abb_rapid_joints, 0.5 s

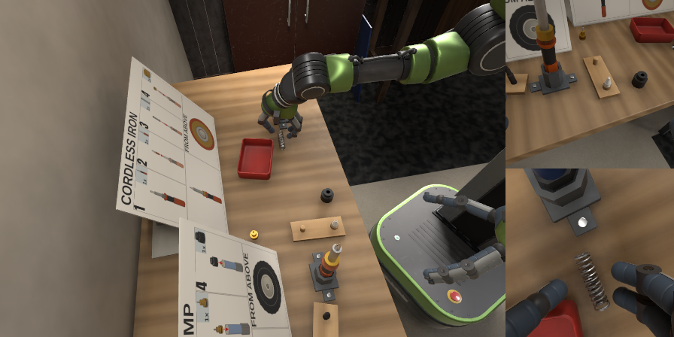R joints 29 6 83 -20 -54 -160, 477 -496 47, -11 -10 -99, -71 70 0, 36, tips 0 -27 146, 12 26 147, -12 26 147. L joints -17 -9 104 63 -81 35, 459 -58 167, 55 -61 -57, -75 -66 0, 126, tips 0 75 145, 12 -74 147, -12 -74 147. Torso joints 716. Camera 786 -54 682, -23 -50 -84, -84 53 -9
T_ROB_R: MoveAbsJ [28.8,6.2,83.4,-20.5,-53.8,-160.4], vmax, fine, tool0;
T_ROB_R: g_MoveTo 35.5;
T_ROB_R: Set_thumb [0.0,-26.9,145.7];
T_ROB_R: Set_index [11.5,25.7,146.8];
T_ROB_R: Set_middle [-11.5,25.8,146.8];
T_ROB_L: MoveAbsJ [-17.0,-9.2,104.5,62.5,-80.7,34.6], vmax, fine, tool0;
T_ROB_L: g_MoveTo 126.1;
T_ROB_L: Set_thumb [0.0,75.2,145.4];
T_ROB_L: Set_index [11.5,-74.1,146.5];
T_ROB_L: Set_middle [-11.5,-74.1,146.5];
Set_torso [715.8];

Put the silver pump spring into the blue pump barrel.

T_ROB_R: MoveAbsJ [30.0,6.6,78.0,-19.8,-47.8,-159.5], vmax, fine, tool0;
T_ROB_R: g_MoveTo 36.2;
T_ROB_R: Set_thumb [0.0,-27.1,145.8];
T_ROB_R: Set_index [11.5,26.0,146.4];
T_ROB_R: Set_middle [-11.5,26.5,147.0];
